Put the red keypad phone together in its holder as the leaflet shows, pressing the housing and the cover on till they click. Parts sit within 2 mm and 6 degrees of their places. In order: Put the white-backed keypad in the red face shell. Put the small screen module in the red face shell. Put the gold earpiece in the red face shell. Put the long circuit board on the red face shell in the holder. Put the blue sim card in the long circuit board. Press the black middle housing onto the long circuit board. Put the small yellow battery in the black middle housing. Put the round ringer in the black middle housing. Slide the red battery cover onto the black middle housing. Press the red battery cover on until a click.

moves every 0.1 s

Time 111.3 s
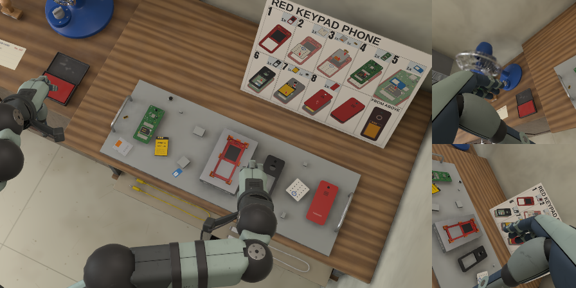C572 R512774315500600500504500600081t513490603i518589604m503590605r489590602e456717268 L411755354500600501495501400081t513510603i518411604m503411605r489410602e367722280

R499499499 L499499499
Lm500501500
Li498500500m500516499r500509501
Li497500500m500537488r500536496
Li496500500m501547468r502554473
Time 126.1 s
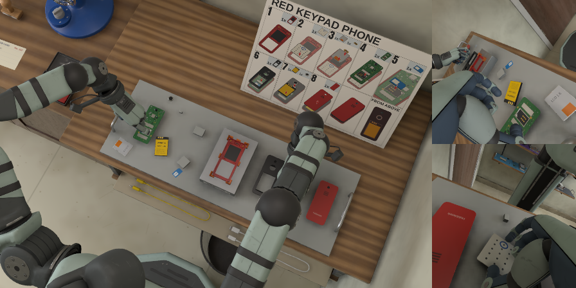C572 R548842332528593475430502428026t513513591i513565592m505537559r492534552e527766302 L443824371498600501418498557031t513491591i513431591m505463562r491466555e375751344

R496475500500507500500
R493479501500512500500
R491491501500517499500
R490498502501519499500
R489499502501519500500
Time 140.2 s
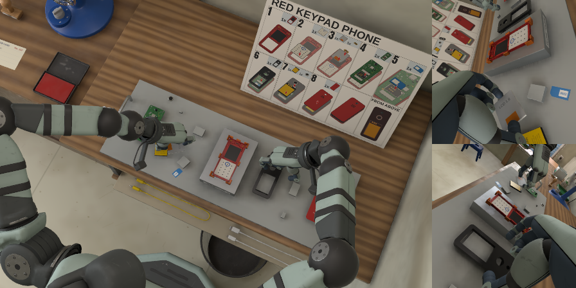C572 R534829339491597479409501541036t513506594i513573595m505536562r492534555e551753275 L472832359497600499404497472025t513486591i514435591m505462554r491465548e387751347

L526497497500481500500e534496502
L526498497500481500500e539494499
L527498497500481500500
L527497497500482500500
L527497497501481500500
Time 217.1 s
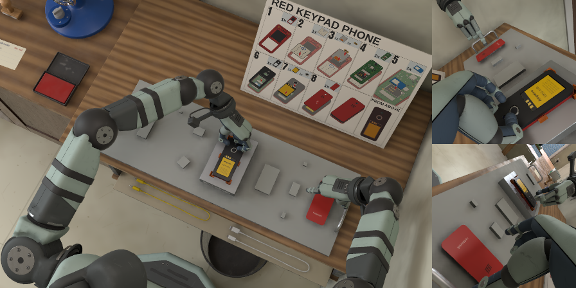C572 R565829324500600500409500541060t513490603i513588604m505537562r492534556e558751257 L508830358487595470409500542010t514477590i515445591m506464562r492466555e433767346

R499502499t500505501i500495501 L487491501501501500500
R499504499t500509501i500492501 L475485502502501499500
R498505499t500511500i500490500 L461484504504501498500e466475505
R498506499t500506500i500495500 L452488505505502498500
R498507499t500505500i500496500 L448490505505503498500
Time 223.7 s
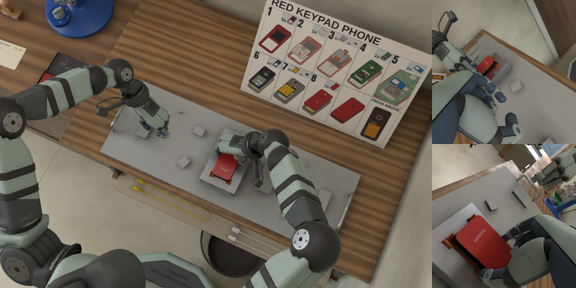C572 R504832351499600495409501541032t513510604i513571605m505537561r492534554e542749283 L457822366493599487413500549010t514477590i515445591m506464562r492466555e393743342

R500502499
hold
hold
hold
R500500499
R500501498
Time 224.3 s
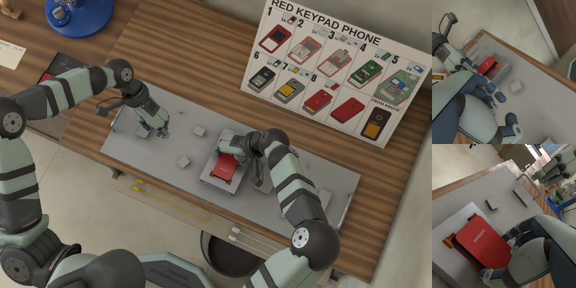C572 R504832351498600494409501541032t513510604i513571605m505537561r492534554e542750283 L457822365493599487413500549010t514477590i515445591m506464562r492466555e393743342

hold
R500501499t500501500
Rt499500500
Rt500498500i500501500m500500501r500500501
Rt500496500i500502500
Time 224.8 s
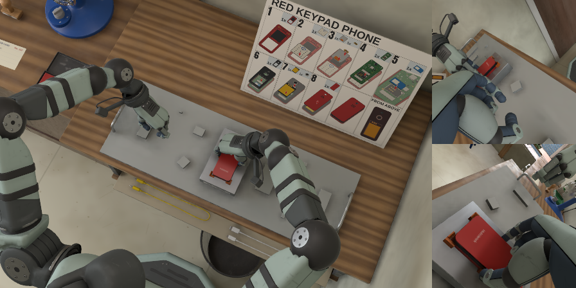C572 R504833351498600494409501541032t513510604i513571605m505537561r492534554e542750283 L457822365493599487413500549010t514477590i515445591m506464562r492466555e393743342

hold
Ri500502500m500500501
R499499499
R499494499
R500490498
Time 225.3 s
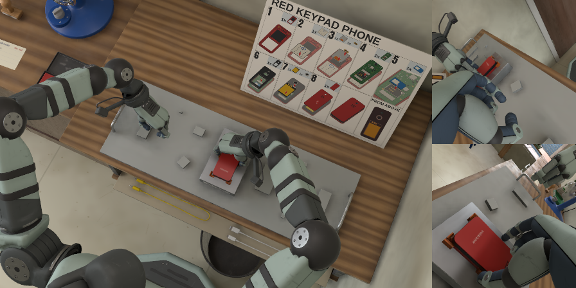C572 R504831351498600494409501542036t513506604i513573605m505537562r492534555e542750283 L457822366493599487413500549010t514477590i515445591m506464562r492466555e393743342

R500492498
hold
Ri500499500
hold
Rt500502500i500498500
R499499499t500506500i500495500
R499499500t500509500i500492500
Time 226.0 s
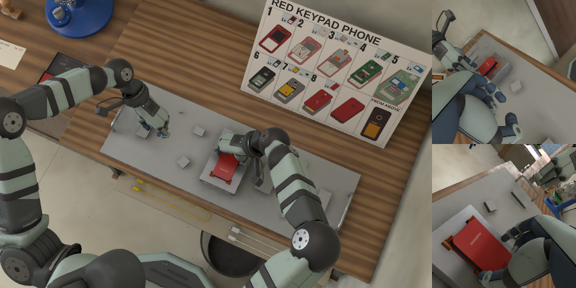C572 R504830350498600494409501541034t513508604i513571605m505537562r492534555e542749283 L457822366493599487413500549010t514477590i515445591m506464562r492466555e393743342

Rt500505500i500495500
R500499499t500503500i500495500
Rt500503500i500495500
Rt500503500
Rt500503500i500496500
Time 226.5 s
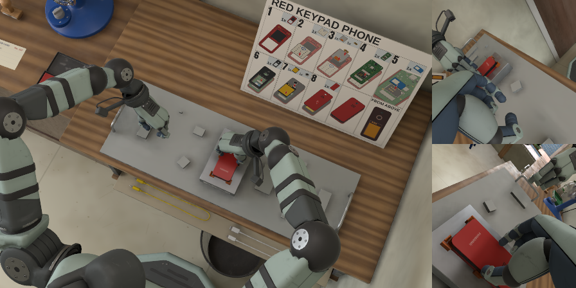C572 R504830351498600494409501541022t513515604i513562605m505537562r492534555e542749283 L457822365493599487413500549010t514477590i515445591m506464562r492466555e393743342

Rt501515497i502485496m500500498r500500499
Rt500501500i499500500m499500500r500500501
Ri499504500m500500501
Rt499494501m500500501r500500501
R499499500
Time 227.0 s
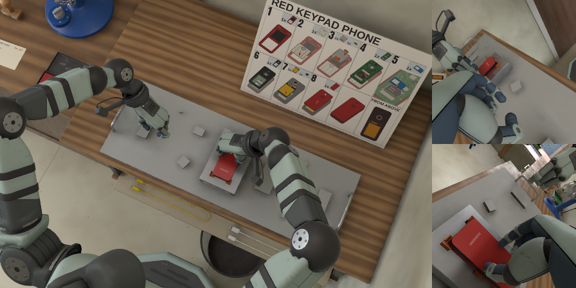C572 R504830351498600494409501541018t513518604i512561605m505537563r492534556e542749283 L457822366493599487413500549010t514477590i515445591m506464562r492466555e393743342

hold
hold
R499499499
R499500499
R499503499
R500508499
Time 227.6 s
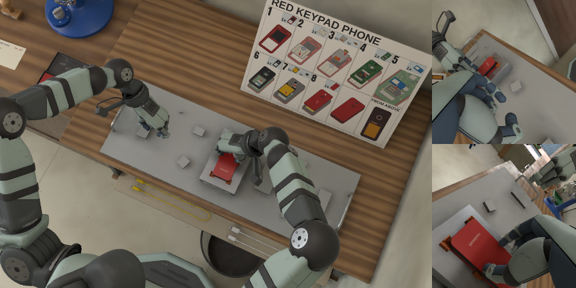C572 R504831351498600494409501541020t513517604i512561605m505537562r492534556e542749283 L457822365493599487413500549010t514477590i515445591m506464562r492466555e393743342

R500510499
R501513499i500500501
R501513499i500501501
R502511499t499503500
R502504498t499502500i500503500
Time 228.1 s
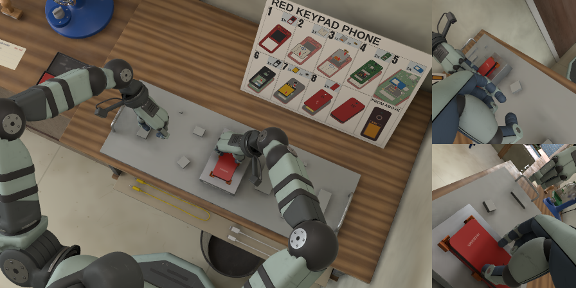C572 R503831351498600495409500541020t513516604i513560605m505537562r492534556e542750284 L457822365493599487413500549010t514477590i515445591m506464562r492466555e393743343

R502495498t499500500i500504500
R501488499t500497500i500504500e501497496
R499483498t500497500e501496496
R499487497
hold
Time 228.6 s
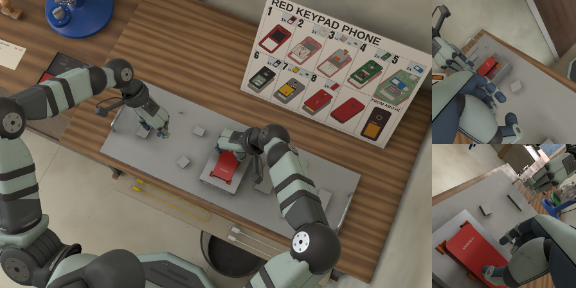C572 R504826351498600494409501541024t513514604i513565605m505537562r492534556e542748282 L457822365493599487413500549010t514477590i515445591m506464562r492466555e393743342

hold
R500500500
R500498499t500498500i500502500
R503487496t500494500i500505500
R508477492t500491500i500508500
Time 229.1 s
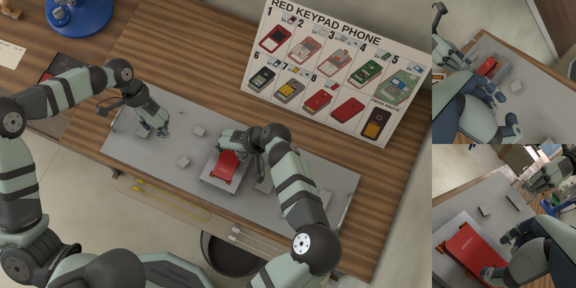C572 R505823350498600494409501541029t513511604i513568605m505537562r492534556e542747281 L457822366493599487413500549010t514477590i515445591m506464562r492466555e393743342

R520479483t500490500i500510500
R530487476
R536492472
R536493472
R532493474
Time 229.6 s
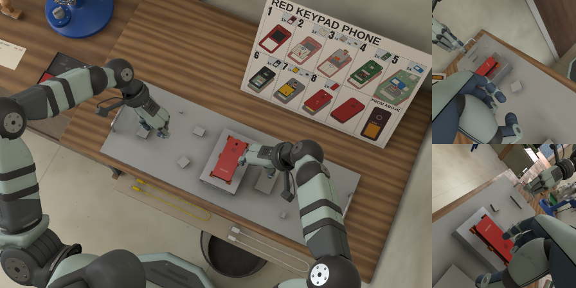C572 R522816338498600494409501542042t513502604i513576605m505537562r492534556e548742266 L457822365493599487413500549010t514477590i515445591m506464562r492466555e393743342

R528494477
R522495482
R515497487
R508498493
hold
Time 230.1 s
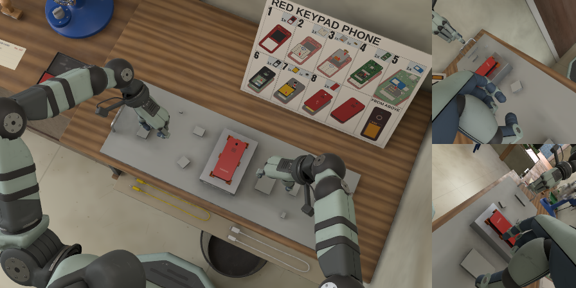C572 R531815331498600494409501542042t513502604i513576605m505537562r492534556e550741258 L457822365493599487413500549010t514477590i515445591m506464562r492466555e393743342

hold
hold
hold
hold
hold
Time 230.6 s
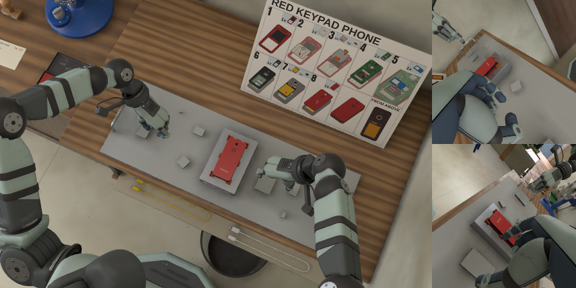C572 R531815331498600494409501542042t513502604i513576605m505537562r492534556e550741258 L457822365493599487413500549010t514477590i515445591m506464562r492466555e393743342

hold
hold
hold
hold
hold
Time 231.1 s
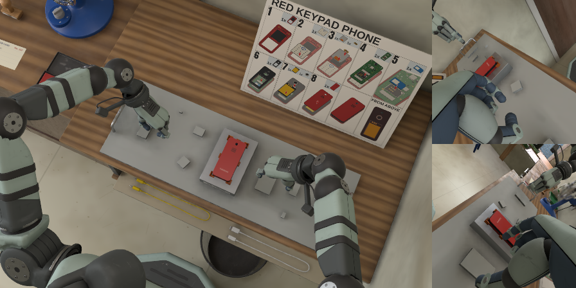C572 R531815331498600494409501542042t513502604i513576605m505537562r492534556e550741258 L457822365493599487413500549010t514477590i515445591m506464562r492466555e393743342

done
